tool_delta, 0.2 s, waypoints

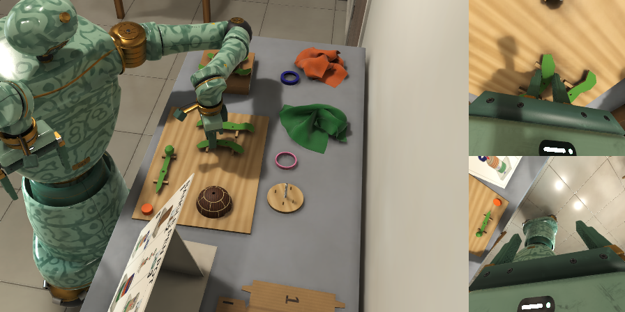R -409 812 677, 0 100 0, -74 0 -68, 110. L -67 1019 986, 0 100 1, -22 -1 97, 22. Base. Camera 1047, 0 74 67, 100 0 0

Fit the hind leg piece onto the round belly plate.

R500500500 L499496485500500499478 B500500500
